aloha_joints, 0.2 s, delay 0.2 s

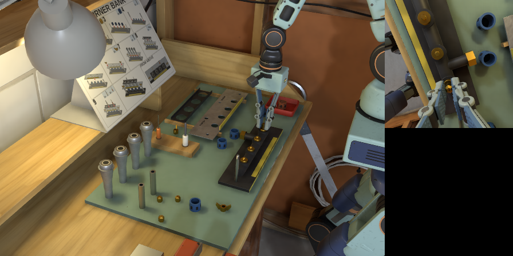R joints 21 25 17 137 -22 21 -71, 354 -31 85, 0 -1 -100, 100 -7 0, 12. Torso joints 378. Base. Camera 55 1199 835, 34 -78 -53, -91 -41 2
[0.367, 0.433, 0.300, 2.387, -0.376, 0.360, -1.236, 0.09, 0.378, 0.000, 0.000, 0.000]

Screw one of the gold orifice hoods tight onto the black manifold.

[0.161, 0.432, 0.068, 2.376, -0.100, 0.338, -0.568, 0.00, 0.377, 0.000, 0.000, 0.000]
